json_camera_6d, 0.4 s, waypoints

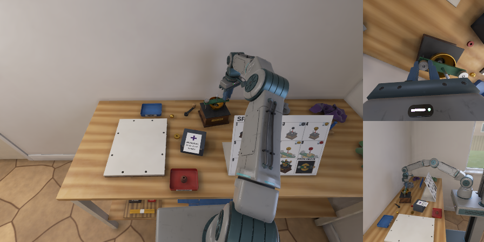R 254 -135 973, 0 66 75, -83 42 -37, 23. Base. Head -3 49. Camera 801, 0 -66 -75
{"arm": {"position": [0.254, -0.135, 0.973], "rotation": [0.555, 0.625, -0.549, -0.832, 0.415, -0.368], "gripper": 0.023}, "base": [0.000, 0.000, 0.000], "head": [-0.051, 0.849]}

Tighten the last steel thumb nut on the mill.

{"arm": {"position": [0.254, -0.136, 0.975], "rotation": [-0.391, 0.691, -0.608, -0.920, -0.294, 0.257], "gripper": 0.000}, "base": [0.000, 0.000, 0.000], "head": [-0.051, 0.849]}
